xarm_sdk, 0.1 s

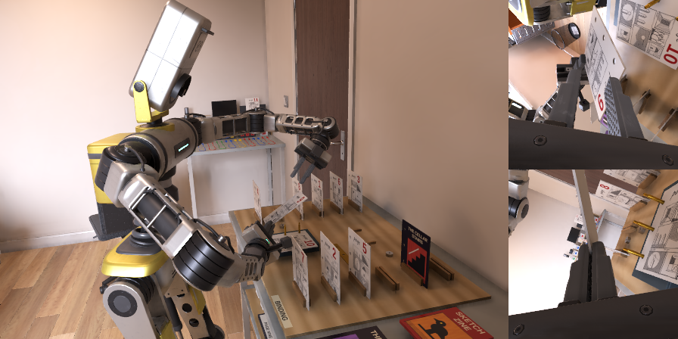R 330 67 138, 12 99 7, 57 -1 -82, 1. L 410 222 242, -49 -57 -66, 78 6 -62, 26. Base. Camera 470 -940 604, -17 95 -27, 99 16 -5
right.set_servo_cartesian([330.2, 67.4, 138.3, -84.9, -34.2, -9.8])
right.set_gripper_position(9)
left.set_servo_cartesian([409.7, 222.4, 242.2, -136.6, 24.7, 115.7])
left.set_gripper_position(198)
base.move(0.0, 0.0, 0.0)

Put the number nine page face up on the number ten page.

right.set_servo_cartesian([332.2, 74.2, 133.1, -89.3, -25.8, -7.6])
right.set_gripper_position(1)
left.set_servo_cartesian([402.9, 229.0, 227.1, -142.2, 22.2, 111.4])
